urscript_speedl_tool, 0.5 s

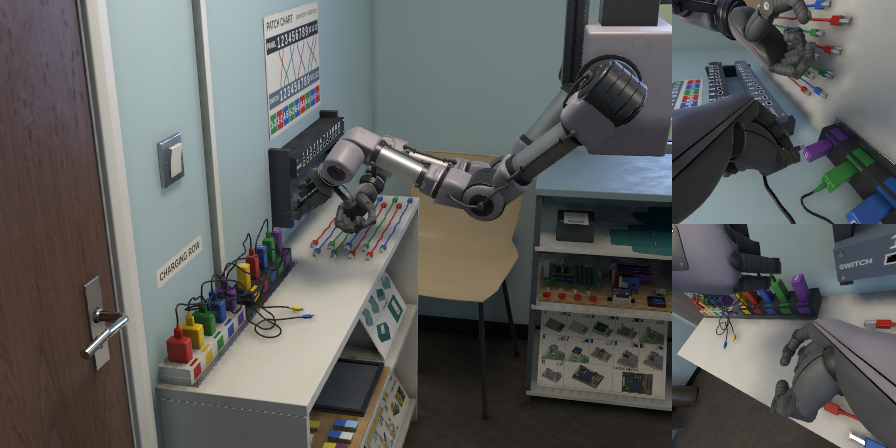R 39 694 1882, 18 50 -85, -94 35 1, 9, tips 15 29 109, 22 63 110, 5 44 74, -11 40 66, -27 37 60. L -106 630 1852, -76 63 14, -30 -15 -94, 5, tips 22 -38 125, 21 -52 120, 5 -66 125, -11 -32 67, -26 -32 61. Base. Camera 785, -1 34 94, 100 3 0

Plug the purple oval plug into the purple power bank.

speedl(in_tool([0.000, 0.000, 0.000, 0.00, 0.00, 0.00]), a=5) # right
rq_move(230) # right
set_thumb([0.000, 0.000, 0.000]) # right
set_index([0.000, 0.000, 0.000]) # right
set_middle([0.000, 0.000, 0.000]) # right
set_ring([0.000, 0.000, 0.000]) # right
set_little([0.000, 0.000, 0.000]) # right
speedl(in_tool([0.000, 0.000, 0.000, 0.00, 0.00, 0.00]), a=5) # left
rq_move(255) # left
set_thumb([0.000, 0.000, 0.000]) # left
set_index([0.000, 0.000, 0.000]) # left
set_middle([0.000, 0.000, 0.000]) # left
set_ring([0.000, 0.000, 0.000]) # left
set_little([0.000, 0.000, 0.000]) # left
set_base([0.046, -0.240, 0.258])
